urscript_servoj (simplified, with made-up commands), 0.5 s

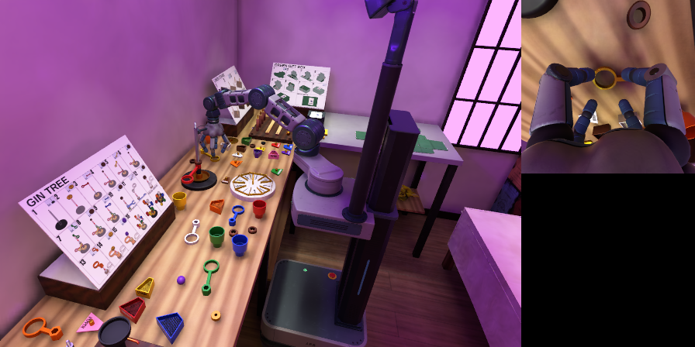R joints 54 -38 56 57 0 67 60, 651 -282 56, 0 0 -100, 23 -97 0, 66, tips 0 -43 158, 43 0 158, 0 42 157, -43 0 157. Torso joints 590. Base. Camera 90 1104 802, 18 -84 -51, -97 -24 4
servoj([0.9439, -0.6560, 0.9783, 1.0002, 0.0067, 1.1627, 1.0409])
rq_move(150)
set_thumb([0.000, -0.043, 0.158])
set_index([0.043, 0.000, 0.158])
set_middle([0.000, 0.042, 0.157])
set_ring([-0.043, 0.000, 0.157])
set_torso([0.590])
set_base([0.000, 0.000, 0.0000])

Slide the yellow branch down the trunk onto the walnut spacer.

servoj([0.9579, -0.6832, 0.9634, 1.0368, 0.0101, 1.1442, 1.0348])
set_base([0.000, 0.000, -0.0003])
